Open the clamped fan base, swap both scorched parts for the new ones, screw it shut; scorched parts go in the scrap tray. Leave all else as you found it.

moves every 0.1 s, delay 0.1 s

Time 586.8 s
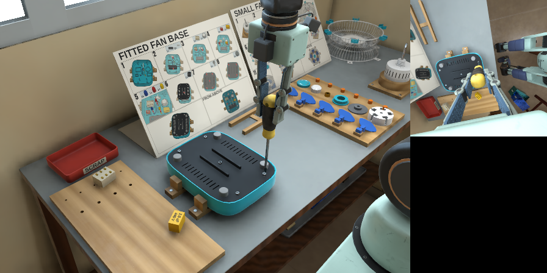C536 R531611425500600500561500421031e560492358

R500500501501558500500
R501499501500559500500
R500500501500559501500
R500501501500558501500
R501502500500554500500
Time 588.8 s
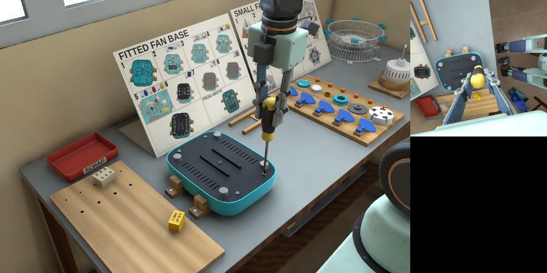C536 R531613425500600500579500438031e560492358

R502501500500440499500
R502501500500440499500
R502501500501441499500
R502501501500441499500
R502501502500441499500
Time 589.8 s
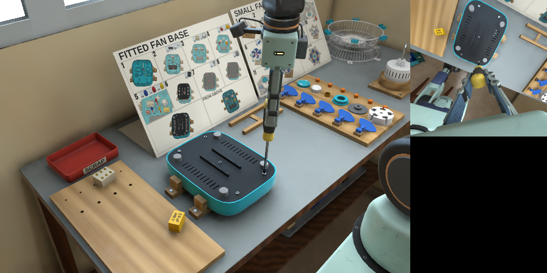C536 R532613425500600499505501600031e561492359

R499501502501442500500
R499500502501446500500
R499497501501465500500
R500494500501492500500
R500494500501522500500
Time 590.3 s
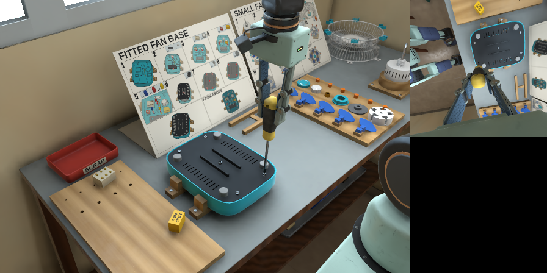C536 R532612426500600500429500571031e561493360

R501497499500546501500
R500500499500556501500
R500500499500558500500
R500500499500559500500
R499499499500558500500
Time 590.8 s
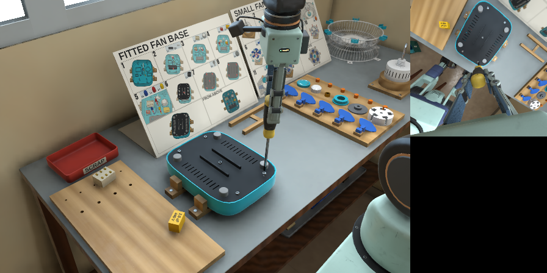C536 R532611425500600500520500598031e562492358

R499499499500558500500
R499500499500558501500
R499500499500558501500
R499500500500559501500
R499500500500558500500
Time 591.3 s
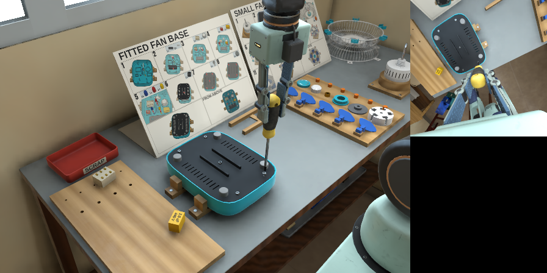C536 R531611425500600500593500538031e561492358

R499500500500557500500
R499499500500558500500
R499500501500558501500
R499500501500559501500
R499500501500558500500
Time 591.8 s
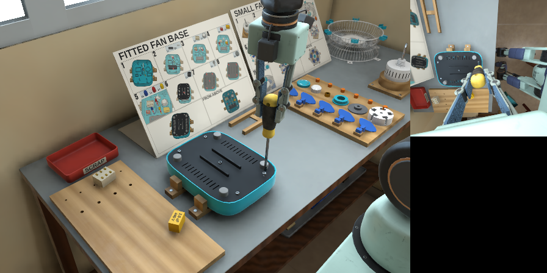C536 R531611425500600500577500436031e560492358

R499500501500558500500
R500500501500557500500
R500500501500559500500
R500500501500559500500
R500501501500558500500
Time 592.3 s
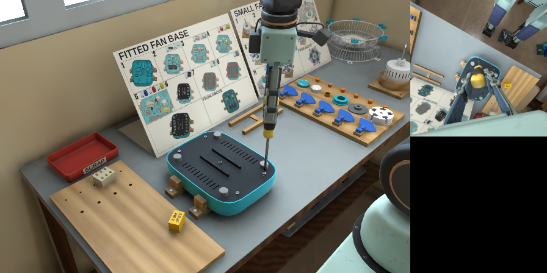C536 R531611426500600500480500402031e559492358

R501502501501555500500
R501504500501535500500e502500502
R501505500
R500504500500502500500
R500502500500500500500
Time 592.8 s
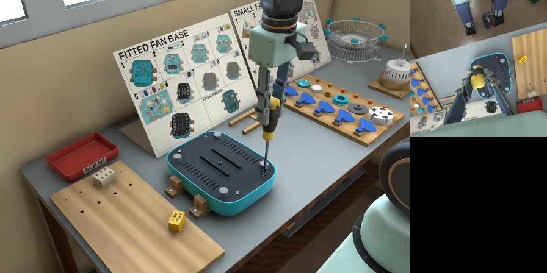C536 R531613426500600500426500433031e559492359

hold
R500501500
R500501500500496500500
R499501500500476500500
R499501499500454500500
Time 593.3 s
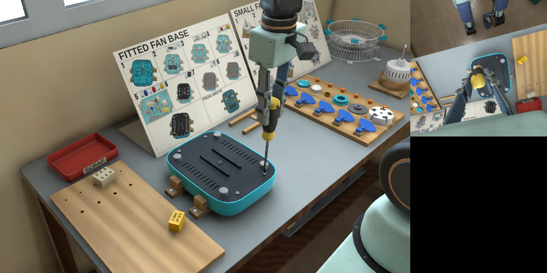C536 R531613426500600500430500429031e559493359

R499501499500443500500
R499502499500440500500
R500502499500441499500
R500502499500440499500
R501501499500441500500
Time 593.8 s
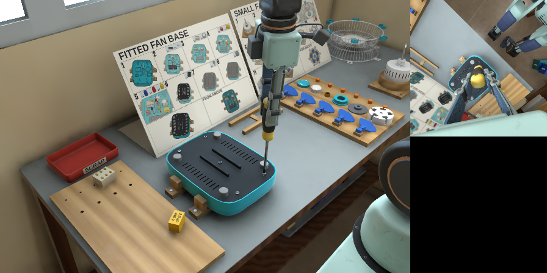C536 R530613425500600500525500403031e560492359

R501501499500441499500
R501501499500441499500
R501501499500440499500
R502501500500441499500
R502502500500441499500
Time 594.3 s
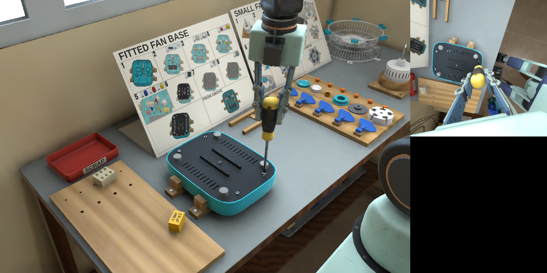C536 R531612425500600500597500478031e561492359

R502501500500441499500
R502501501501441499500
R502501501501440499500
R501501501501442499500
R501501502501442499500
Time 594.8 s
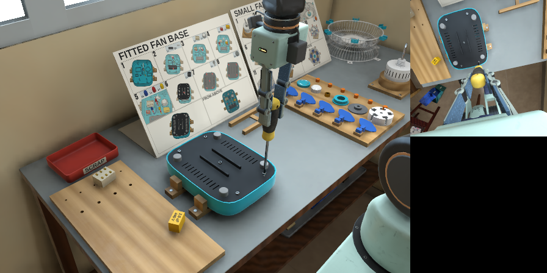C536 R532612425499600500565501576031e562492359

R501501502501441499500
R501501502501441500500
R500501502501442500500
R499501502501443499500
R499500502501446499500
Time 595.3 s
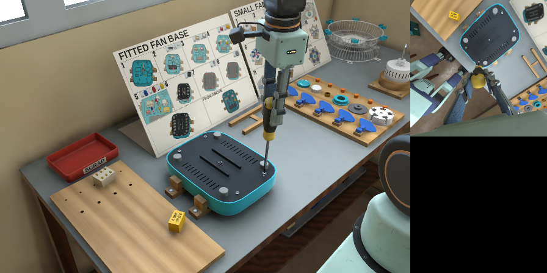C536 R532612425500600499464500593031e562492360

R500497501501464500500
R500494501501490500500
R500494500501522500500
R500498499500546501500
R500500499500556501500
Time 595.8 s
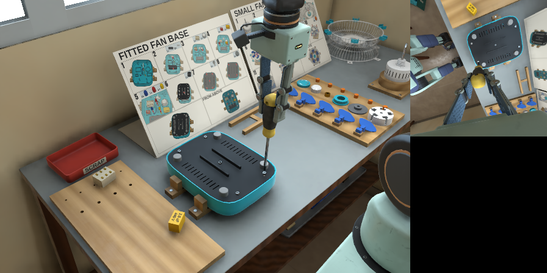C536 R532611426500600500448500586031e562492359

R500499499500557500500
R500499498500558500500
R500500499500558500500
R499500499500558501500
R499500500500558501500
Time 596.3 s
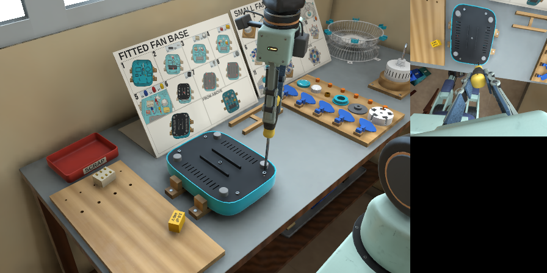C536 R532611425500600500550500587031e562492358

R499500499500559500500
R499500500500559500500
R498500500500558501500
R498499500500558501500
R499499500500558500500
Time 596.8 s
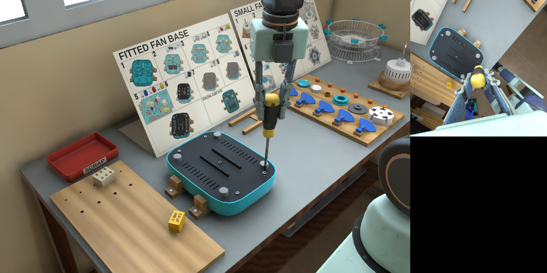C536 R531611425500600500600500496031e561492358

R499500501500559500500
R499500501500558501500
R500500501500558501500
R500500501500558500500
R500500501500557500500
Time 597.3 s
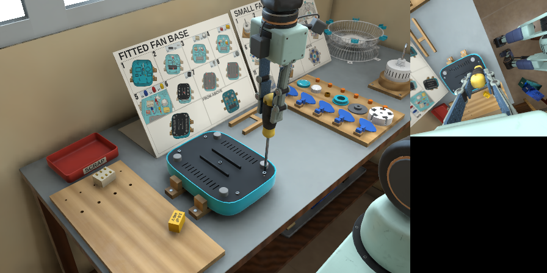C536 R531611425500600500542500409031e561492358

R500500501500557500500
R500500501500558500500
R501501501500558500500
R501502501500554500500
R501504500500533500500
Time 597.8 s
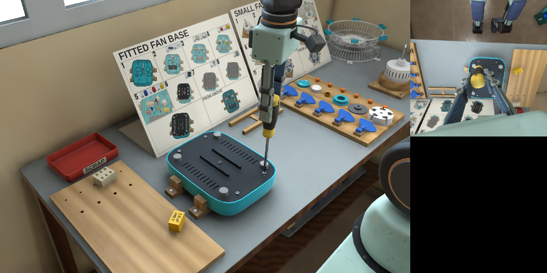C536 R531611426500600500441500419031e560492358

R500506500500513500500
R500504500
hold
hold
R499501499500476500500
R499502499500452500500
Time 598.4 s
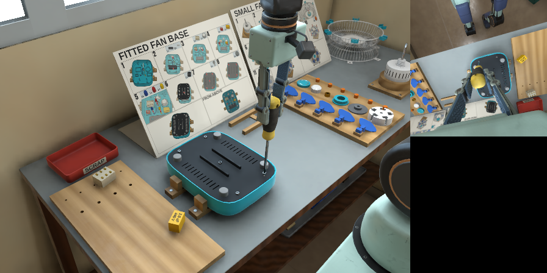C536 R531612426500600500426500433031e559493359

R499502499500443500500
R500501499500440500500
R500501499500441500500
R500502499500441499500
R501501499500440499500
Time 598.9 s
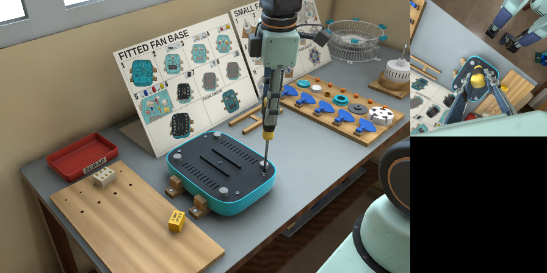C536 R531612425500600500514500401031e560492359

R501501499500441499500
R502501499500441500500
R502501499500441499500
R502501500500440499500
R502501500500439499500
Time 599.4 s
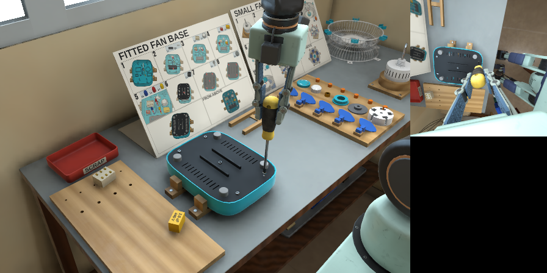C536 R531612425499600500594501466031e561492359

R502501501501441499500
R502501501501440499500
R501501501501440499500
R501501501501440499500
R501501502501441499500
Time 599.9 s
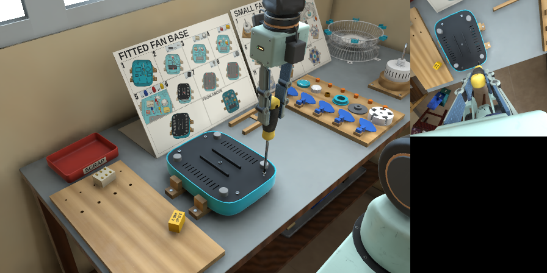C536 R532612425499600499573501568031e561492359

R501501502501441500500
R501501502501442500500e504501503
R500501502501441500500
R500501502501441500500
R499500502501444500500
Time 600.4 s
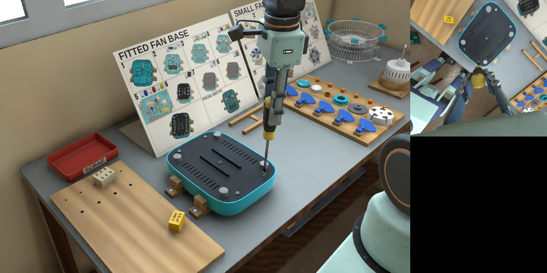C536 R532612425500600499464501593031e563492360

R499497501501465500500
R500494501501491500500
R500494500501522500500
R500497499500546500500
R500500499500556500500
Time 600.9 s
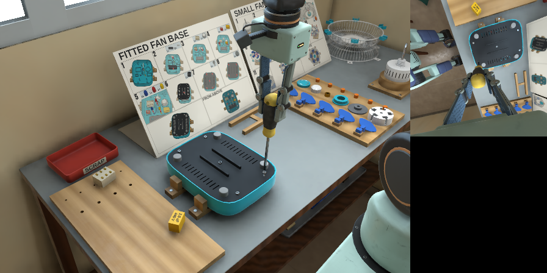C536 R532610426500600500440500580031e563492359

R500500499500557501500
R500500498500557501500
R500499499500558500500
R499499500500557500500
R499500500500558500500
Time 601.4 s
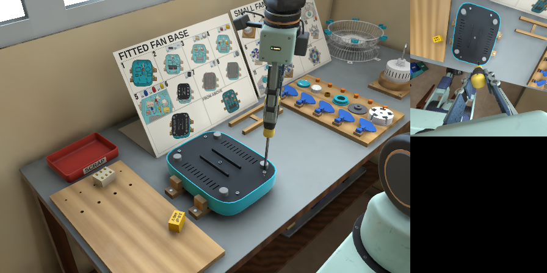C536 R532610425500600500541500591031e563492358

R499500499500558500500
R499500499500559501500
R499500500500558501500
R499500500500558500500
R498500501500558500500
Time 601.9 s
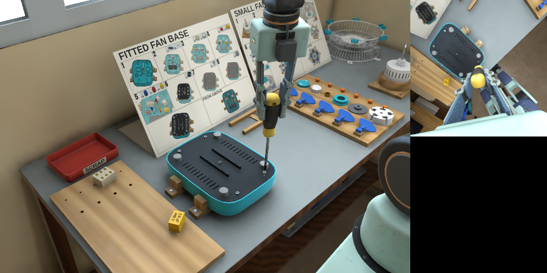C536 R531610425500600500600500496031e562492358

R499500501500558500500
R500499500500558501500
R500499500500559501500
R499500501500559500500
R499500502500558500500
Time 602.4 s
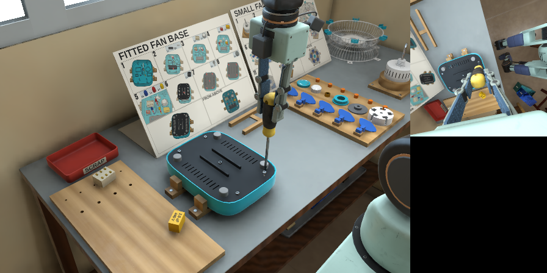C536 R531610425500600500542500409031e561492358

R500500501500557500500
R501500500500558500500
R501501501500559500500
R501502501500555500500
R501504500500533500500
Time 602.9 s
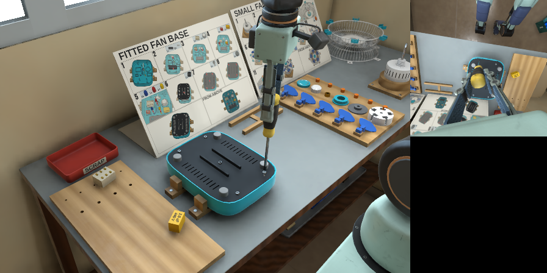C536 R531610426500600500440500420031e560492358

R500506500500512500500
hold
hold
R499502499500476500500
R499502499500452500500
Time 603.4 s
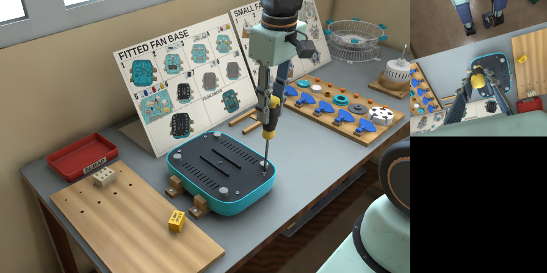C536 R531612426500600500426500433031e560492359

R499502499500442500500
R500502499500443500500
R500502499500442500500
R500502499500441500500
R501502499500441499500
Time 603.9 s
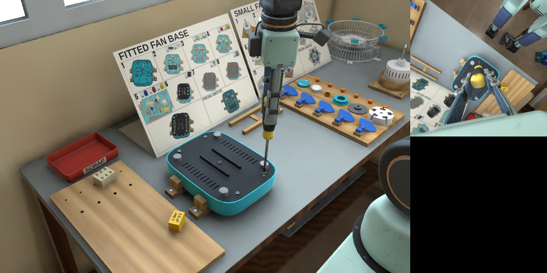C536 R531612425500600500514500401031e560492359

R501502499500441499500
R501502499500442499500
R502502500500442499500
R502502500500441499500
R502502500500442499500
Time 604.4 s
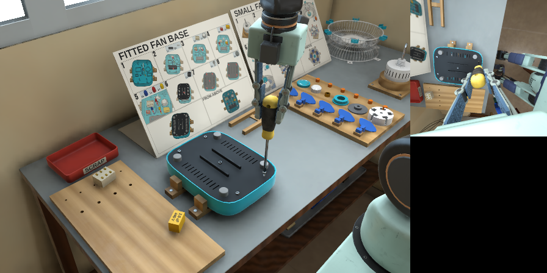C536 R531612425500600500597500476031e561492359

R502502500500443499500
R502502501500442499500
R501502501501442499500
R501501501501445499500
R501499501501465500500
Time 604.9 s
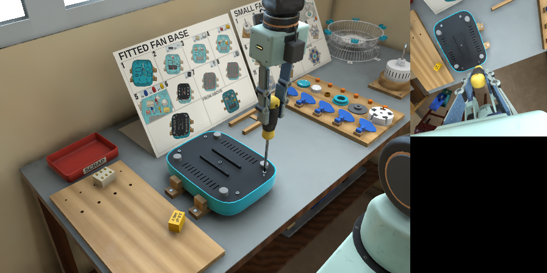C536 R531612425500600499576501566031e562492359

R501497501500486500500
R500497501
R499498501
R499499500
R500499499
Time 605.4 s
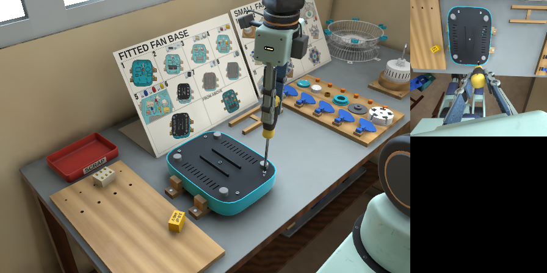C536 R532611425500600500551500586031e562492359

R501500499
R502500501
R501500501
hold
R499500500
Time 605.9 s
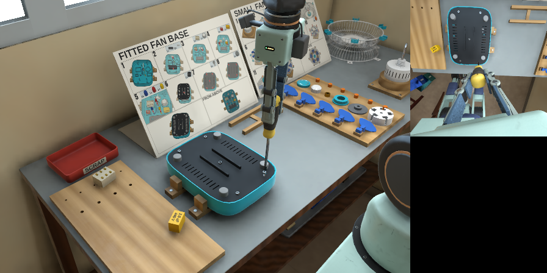C536 R532611425500600500551500586031e562492359

hold
hold
hold
R500497500
R500495500500502500500
R500495500500509500500
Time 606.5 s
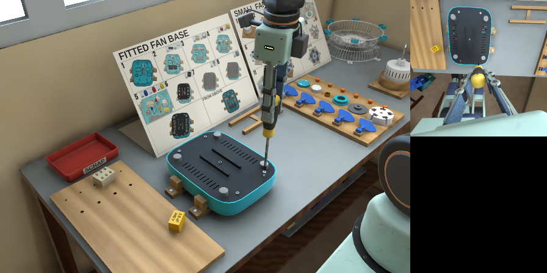C536 R532610425500600500551500586031e562492358

R499496500500517500500
R495497505500529500500
R489497511500540500500
R483499518500547500500e494504518
R480500522500551500500e492506523
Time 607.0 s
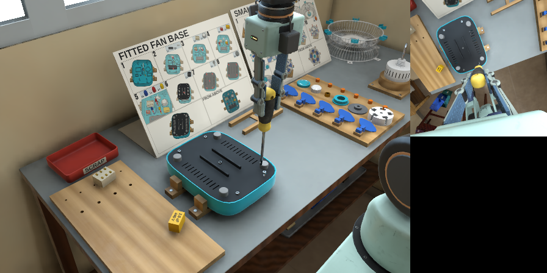C536 R528608428500600500587500550031e561492360

R479500524501554501500
R477500524501553501500
R477500523501552501500
R478500523500553500500
R478500524500554500500
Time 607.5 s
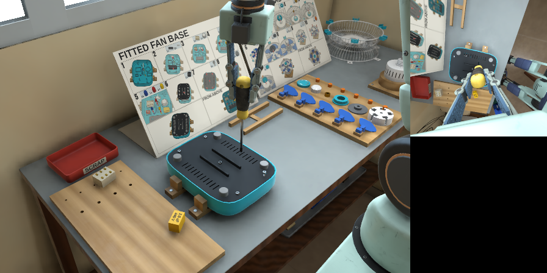C536 R517609441500600500589500455031e554497372

R478500524501554501500
R478500524501554501500
R479499524501553500500
R478500524501554500500
R478500523501553500500
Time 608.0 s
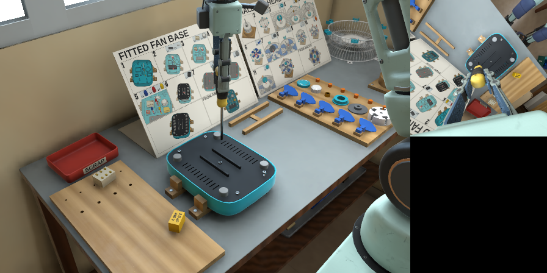C536 R505608455500600499511499401031e543504382

R480500522500549501500
R482501520500544501500
R489505512501533500500
R496507504501521500500
R499506501501510500500
